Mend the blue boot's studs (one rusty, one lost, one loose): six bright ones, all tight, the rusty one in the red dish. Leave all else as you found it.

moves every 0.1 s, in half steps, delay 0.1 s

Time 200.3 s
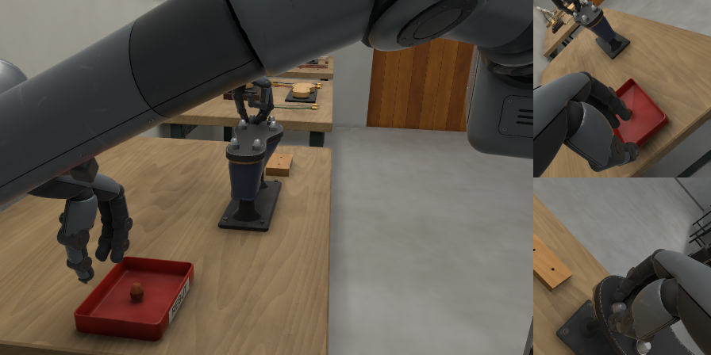C520 R491558515500600499600500508011t516532624i525562625m506558625r487540565e549493527 L451567367500600500473500404030t517476623i526430625m506430625r487460567e521491332

R501506504502540500500i499490497r500500497
R501506504502582500500r500500497e510504513
R502506504500604498500
R503506506500608498500r500500497 L501500504
R504506503502608498500e551492554
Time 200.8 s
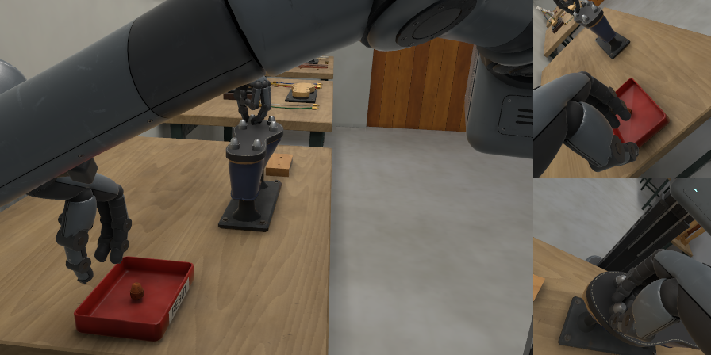C520 R491558515499600499587500450009t515533623i525561625m506558624r487540561e552494531 L451568367500600500473500404030t517476623i526430625m506430625r487460567e521491332

R504504501502610498500
R504504501500610498500t505517494r500501498e572480561
R504504501500608498500
R504504499500608498500e583466548
R504504499498608498500t505517495r500501499
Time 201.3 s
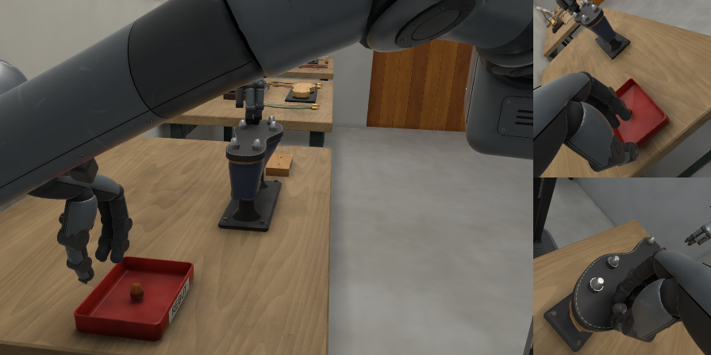C520 R491558515499600501505501400010t515533623i525560624m506558624r487541558e569489546 L451568368500600500473500404030t517476623i526430625m506430625r487460567e521491332

R504504499498604498500
R504504498500598498500e566452514 L500500500
R504504498500584498500t506517495r500501499
R504504498498566500500
R503504496498554500500e517456490
